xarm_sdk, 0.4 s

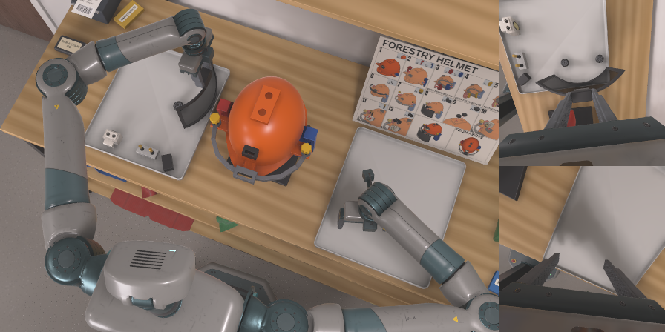R 425 -360 98, 0 0 -100, 25 -97 0, 111. L 694 195 181, 0 0 -100, 100 -4 0, 48. Base. Camera 28 -255 1657, 28 15 -95, 32 -95 -6
right.set_servo_cartesian([425.1, -360.4, 98.0, -180.0, 0.1, 14.4])
right.set_gripper_position(737)
left.set_servo_cartesian([694.2, 195.0, 181.5, 179.7, 0.0, 87.8])
left.set_gripper_position(316)
base.move(0.0, 0.0, 0.0)

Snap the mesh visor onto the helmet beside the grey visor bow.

right.set_servo_cartesian([425.1, -360.3, 98.0, -180.0, 0.2, 14.4])
left.set_servo_cartesian([694.2, 194.9, 198.5, 179.9, -0.1, 87.7])
left.set_gripper_position(277)
base.move(0.0, -0.2, 0.0)
